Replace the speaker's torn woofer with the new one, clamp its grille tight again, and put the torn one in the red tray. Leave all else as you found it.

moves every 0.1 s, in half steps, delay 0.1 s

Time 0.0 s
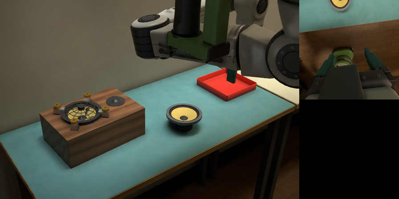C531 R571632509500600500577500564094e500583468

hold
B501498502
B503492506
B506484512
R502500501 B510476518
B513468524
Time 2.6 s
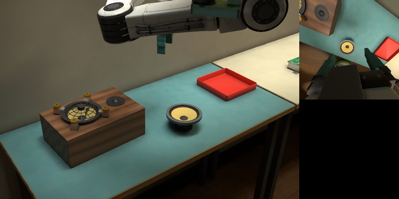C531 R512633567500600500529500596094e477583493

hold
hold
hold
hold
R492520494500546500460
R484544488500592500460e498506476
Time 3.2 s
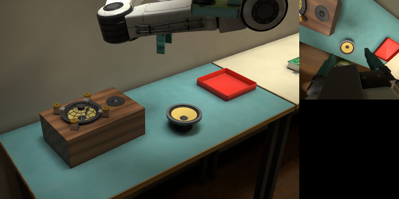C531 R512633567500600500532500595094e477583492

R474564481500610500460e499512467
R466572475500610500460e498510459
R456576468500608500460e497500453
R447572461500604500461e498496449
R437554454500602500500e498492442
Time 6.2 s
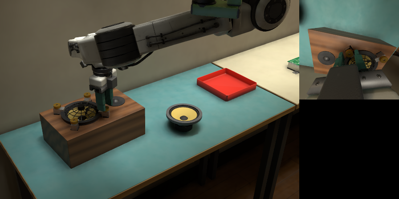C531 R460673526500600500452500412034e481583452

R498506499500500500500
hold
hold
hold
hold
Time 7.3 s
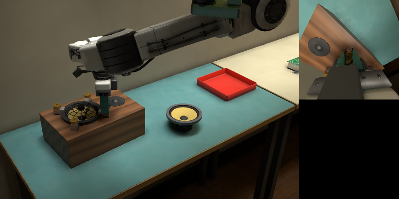C531 R460674526500600500527500404023e482587451

R502500501500382500500
R502500501500382500500
R502500501500382500500e507520498
R502500501501380498500
R503500500501380498500e508520496
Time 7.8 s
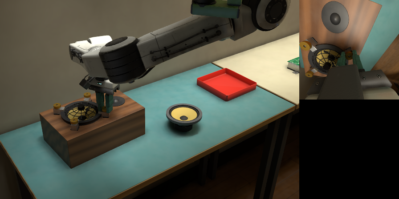C531 R460674526500600500598501479023e484592450

R503500500501382498500
R503500500501382498500
R502500501501382498500e510526497
R502500501501382498500
R502500501501380498500
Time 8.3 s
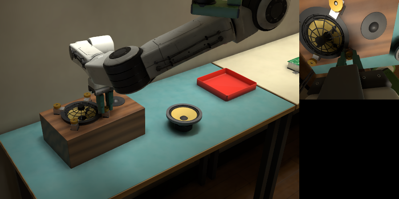C531 R460674526499600500564500577023e486598449

R502500501501380498500e514530498
R502500501501382498500
R503500500501382498500e516532499
R503500500501382498500
R502500501501382498500e517532500
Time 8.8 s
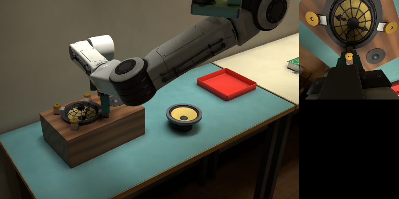C531 R460674526500600500462500592023e490606449

R502500501501382498500
R502500501500380500500
R502500501500380500500e521538505
R502500501502388501510
R503500500502426501509
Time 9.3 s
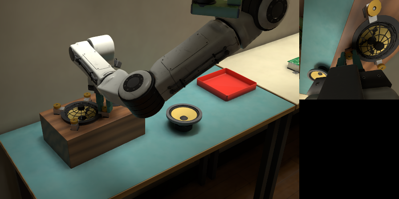C531 R460674526500600500401500510023e495616450

R503500500500468500500
R503500500500492500500
hold
hold
hold
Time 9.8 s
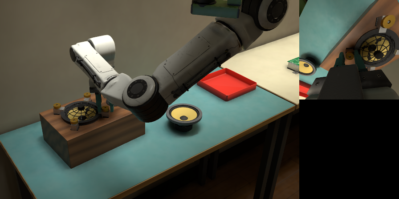C531 R460674526500600500400500496032e496618451

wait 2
R500498500500546500500e486478495
R500498500500592500500
R498500499500612500500e479462492
R500500500500614500500
R500500500500616500500e481462496
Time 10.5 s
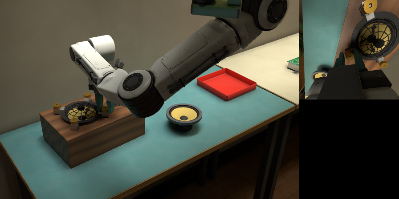C531 R460674525500600500417500556032e492610449

R502500501500616500500
R500498500500614500500
R500498500500614500500e483468500
R500498500500614500500
R500498500500614500500e486470502
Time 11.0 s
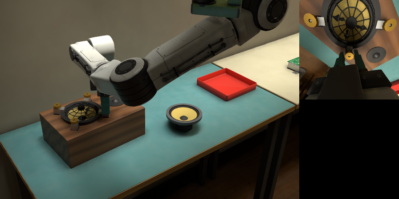C531 R460674526500600500508500600032e488602448

R500500500500614500500
R500500500500614500500e488470503
R502500501500616500500
R500498500500616500500
R500500500500614500500e489476505
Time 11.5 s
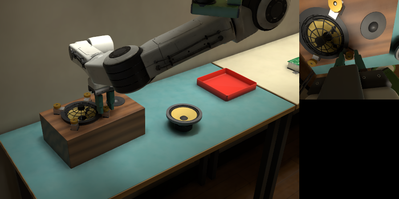C531 R460674526500600500591500542032e485595449

R500498500500614500500
R500498500500614500500
R501498498500614500500e492478504
R501500498500614500500
R500498500502614501500e492480507
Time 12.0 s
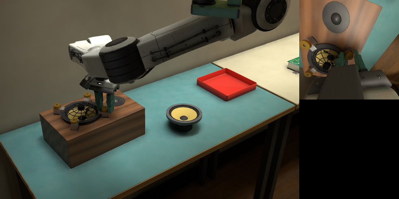C531 R460674525500600500581500442032e482589450

R500500500502616501500
R500500500500616500500
R502500501500614500500e494480505
R499498502500614500500
R500498500500614500500
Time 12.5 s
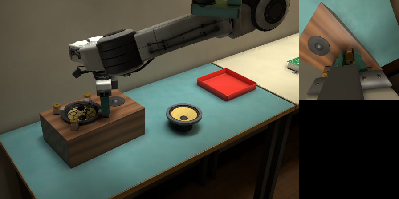C531 R460674526500600500490500401032e481584452

R500500500500608500484e496490505
R500500500500572500500
R500498500500532500500
hold
R502498501500494500500
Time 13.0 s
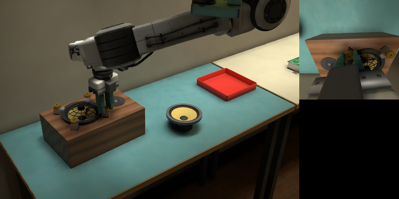C531 R460674526500600500432500427024e480583452

R501498498500452500500
R501498498500408500500e504510495
R501498498500386500490
R502498501500380500500e504510495
R502498501500380500500
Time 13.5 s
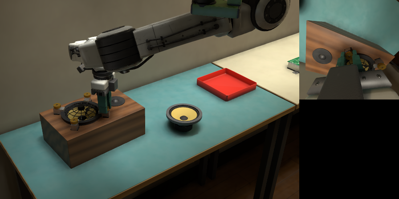C531 R460674526500600500491500400023e481586451

R502498501500382500500
R502498501500382500500e506516495
R502498501500382500500
R502498501500382500500e506516495
R502498501500380500500
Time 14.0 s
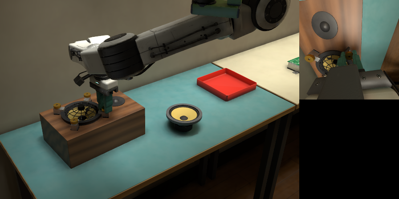C531 R460674525500600500584500446023e483590450

R502498501500380500500e506516495
R502498501500382500500
R502498501500382500500
R502498501500382500500e510524497
R502498501500382500500
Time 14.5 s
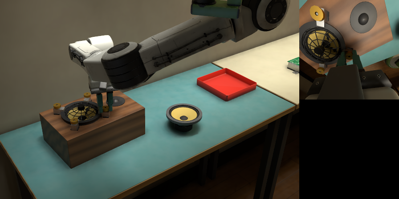C531 R460674525500600500587500550023e485596449

R500498500500382500500e511526498
R500498500500380500500
R500498500500380500500e513528499
R500498500500382500500
R500498500500382500500e513528499
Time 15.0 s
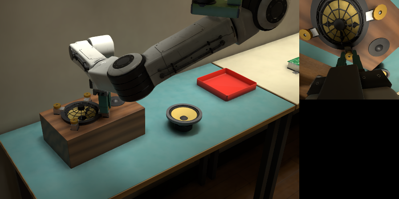C531 R460674526500600500496500600023e489604449

R500498500500380500500
R500498500500380500500e516532502
R500498500500382500500
R500498500500382500500e519534504
R500498500500382500500
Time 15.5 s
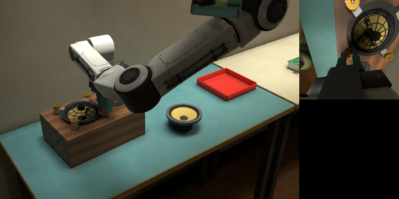C531 R460674526500600500410500543023e493613450

R500498500500388500510e520534507
R500498500500426500509
R501498498500466500500
hold
R502500501
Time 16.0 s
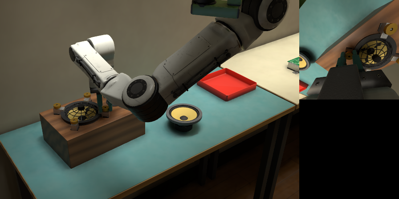C531 R460674525500600500403500477031e496618451

hold
hold
hold
hold
R500498500500546500500
R500498500500594500500e481466489
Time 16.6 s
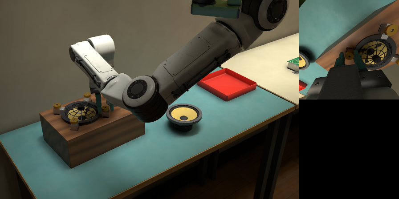C531 R460674526500600500401500489032e496617451

R500500500500614500500
R500500500500614500500e480462490
R500500500500614500500
R500498500500614500500e482464494
R502498501501616498500
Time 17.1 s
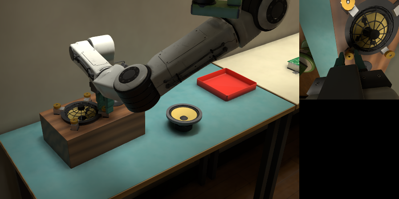C531 R460674526500600500441500581032e490607449

R500498500500616500500e484466498
R500500500500614500500
R500498500500614500500e487470501
R501498498500614500500
R501500498500614500500e487470501
